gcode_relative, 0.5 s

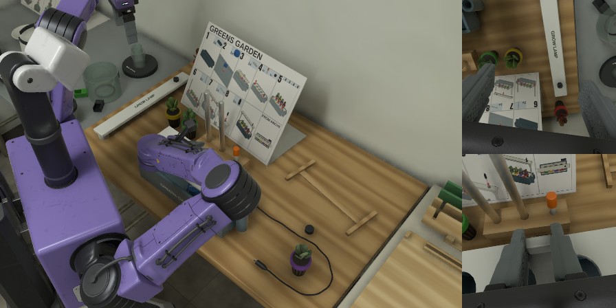R 425 117 152, 76 29 -58, 35 -94 0, 27. L 351 471 359, 0 0 -100, 0 100 0, 94. Base. Camera 67 -749 1133, 31 61 -73, 89 -46 0

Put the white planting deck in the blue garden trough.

T1 G91 G1 X-1.3 Y1.0 Z-17.0 A0.0 B0.0 C0.0 S0.0
